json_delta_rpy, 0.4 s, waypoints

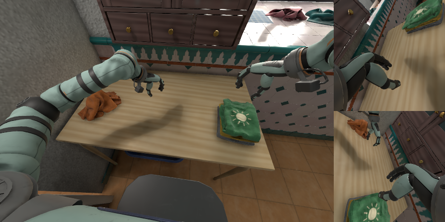R 436 -198 1090, 0 1 -100, 76 65 0, 41, tips 13 12 104, 17 66 105, 3 66 105. L 513 123 965, 0 0 -100, -73 68 0, 44, tips 13 -13 105, 18 -70 105, 4 -69 105. Base. Head 8 48. Camera 130 10 1368, 57 9 -82, 14 -99 -2

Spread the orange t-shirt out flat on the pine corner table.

{"right": {"thumb": {"thumb_x": 0.1, "thumb_y": 0.1, "thumb_z": 0.0}, "index": {"index_x": 0.0, "index_y": 0.1, "index_z": 0.0}, "middle": {"middle_x": 0.0, "middle_y": 0.3, "middle_z": 0.2}}, "left": {"position": {"x": 18.5, "y": 59.8, "z": 14.6}, "rotation": {"roll": 0.2, "pitch": -0.1, "yaw": 25.0}, "grip": 0.62, "thumb": {"thumb_x": -0.3, "thumb_y": 5.1, "thumb_z": -0.3}, "index": {"index_x": 0.0, "index_y": -0.9, "index_z": -0.3}, "middle": {"middle_x": 0.0, "middle_y": -1.8, "middle_z": 0.4}}}
